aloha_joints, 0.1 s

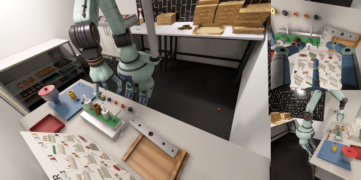R joints -33 17 97 -5 59 -32, 405 260 1046, 0 0 -100, 39 92 0, 65, tips 0 -41 146, 35 21 146, -35 20 146. Torso joints 271. Base. Camera 633 653 1397, -54 -53 -65, -58 79 -17
[-0.574, 0.301, 1.689, -0.089, 1.034, -0.556, 0.46, 0.000, -0.041, 0.146, 0.035, 0.021, 0.146, -0.035, 0.020, 0.146, 0.271, 0.000, 0.000, 0.000]

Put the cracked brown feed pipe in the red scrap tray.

[-0.468, 0.278, 1.704, -0.073, 1.033, -0.617, 0.39, 0.000, -0.036, 0.147, 0.032, 0.018, 0.146, -0.032, 0.019, 0.146, 0.271, 0.000, 0.000, 0.000]
